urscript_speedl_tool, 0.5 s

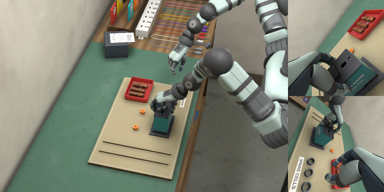R 163 1238 1557, 1 100 -1, -75 0 -66, 13, tips 12 22 104, 13 57 106, 6 37 62, -8 34 55. L 102 1285 1370, -2 100 1, 98 2 -21, 54, tips 13 -5 105, 20 -72 105, 5 -73 105, -8 -36 48. Base. Camera 2236, 1 66 75, 100 -2 0

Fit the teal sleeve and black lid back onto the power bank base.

speedl(in_tool([0.000, 0.000, 0.000, 0.00, 0.00, 0.00]), a=5) # right
rq_move(217) # right
set_thumb([0.000, 0.000, 0.000]) # right
set_index([0.000, 0.000, 0.000]) # right
set_middle([0.000, 0.000, 0.000]) # right
set_ring([0.000, 0.000, 0.000]) # right
speedl(in_tool([0.000, 0.000, 0.008, 0.00, 0.00, -0.02]), a=5) # left
rq_move(130) # left
set_thumb([0.000, 0.000, 0.000]) # left
set_index([0.000, 0.000, 0.000]) # left
set_middle([0.000, 0.000, 0.000]) # left
set_ring([0.000, 0.000, 0.000]) # left
set_base([0.000, 0.000, 0.000])
